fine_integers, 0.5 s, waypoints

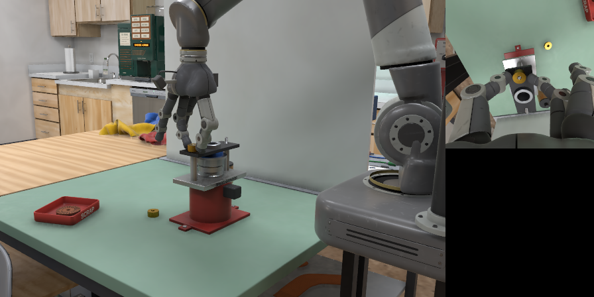R 501 109 206, 0 0 -100, 98 -19 0, 32, tips 0 -29 176, 30 103 172, 0 26 178, -30 104 172. Camera -218 831 415, 64 -73 -22, -75 -66 1
50127,10896,20585,24182,20000,27,3190,0,-2891,17606,3034,10304,17218,0,2629,17791,-3034,10363,17161

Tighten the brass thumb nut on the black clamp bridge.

50123,10926,21071,11964,29024,57,3300,0,-2963,17600,3034,12413,15775,0,2652,17786,-3034,12459,15720
